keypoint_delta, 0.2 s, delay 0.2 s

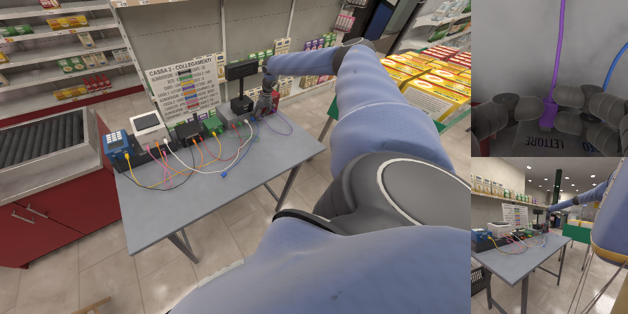R 171 745 971, -7 100 4, -80 -3 -59, 8, tips 0 -17 158, 15 12 159, -15 15 160. Base. Head -36 50. Camera 782, 0 77 64, 100 0 0

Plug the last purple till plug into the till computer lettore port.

R496500505495500496508501505t500513493i500491496m500489495 B500500500
